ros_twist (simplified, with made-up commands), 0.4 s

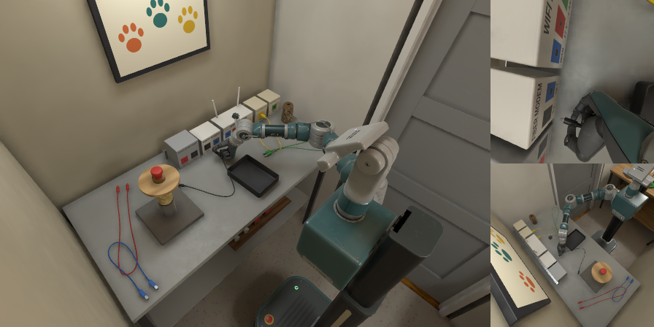R 721 -77 41, 55 73 -41, -1 -49 -87, 1, tips 17 35 106, 19 57 108, 6 45 62, -10 43 56, -22 42 51. Base. Camera -37 488 961, 48 -49 -73, -70 -71 2

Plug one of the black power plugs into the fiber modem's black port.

twist: {linear: {x: 0.043, y: 0.006, z: -0.002}, angular: {x: 0.00, y: 0.00, z: 0.07}}
gripper: {position: 0.000}
thumb: {thumb_x: 0.000, thumb_y: 0.000, thumb_z: 0.000}
index: {index_x: 0.000, index_y: 0.000, index_z: 0.000}
middle: {middle_x: 0.000, middle_y: 0.000, middle_z: 0.000}
ring: {ring_x: 0.000, ring_y: 0.000, ring_z: 0.000}
little: {little_x: 0.000, little_y: 0.000, little_z: 0.000}
cmd_vel: {linear: {x: 0.000, y: 0.000}, angular: {z: 0.000}}
